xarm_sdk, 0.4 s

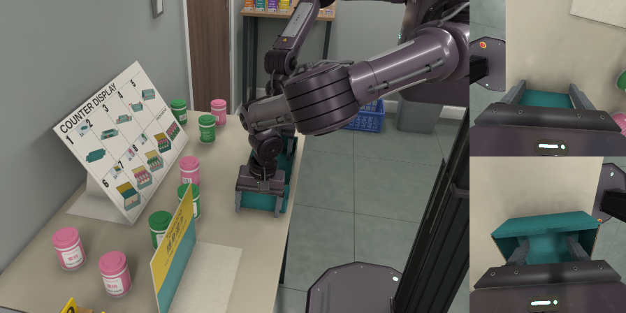R 420 -62 15, 0 17 -99, -100 0 0, 76. L 423 202 16, 7 2 -100, 99 11 7, 89. Base. Camera 295 965 712, 20 -80 -57, -97 -24 0
right.set_servo_cartesian([419.7, -62.1, 15.0, 180.0, 9.7, -90.1])
right.set_gripper_position(587)
left.set_servo_cartesian([422.9, 202.1, 15.7, 176.1, -0.5, 96.3])
left.set_gripper_position(689)
base.move(0.0, 0.0, 0.0)

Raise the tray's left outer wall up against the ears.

right.set_servo_cartesian([418.4, -61.9, 3.8, 179.8, 10.1, -90.2])
right.set_gripper_position(590)
left.set_servo_cartesian([424.2, 196.8, 30.7, 180.1, 0.2, 100.0])
left.set_gripper_position(691)
base.move(0.0, -0.2, 0.0)
